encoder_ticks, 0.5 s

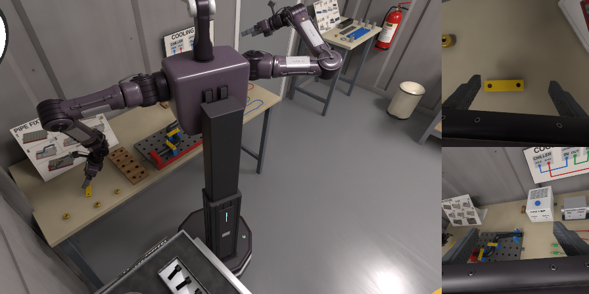R joints 87 125 -60 123 -50 50 -78, 374 -379 567, 62 61 -50, 51 -79 -33, 110. L joints 63 94 -123 108 -27 -49 -7, 229 573 81, 10 57 -82, 98 -18 0, 100. Torso joints 934. Base. Camera -818 340 1126, 64 -31 -70, -42 -91 0
3033,3466,1370,3446,1479,2618,1160,110,2769,3120,644,3277,1745,1495,1967,100,934,0,0,2048

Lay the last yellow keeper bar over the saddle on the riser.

3033,3466,1370,3447,1479,2617,1160,110,2765,3118,642,3252,1709,1514,2043,100,934,0,0,2048
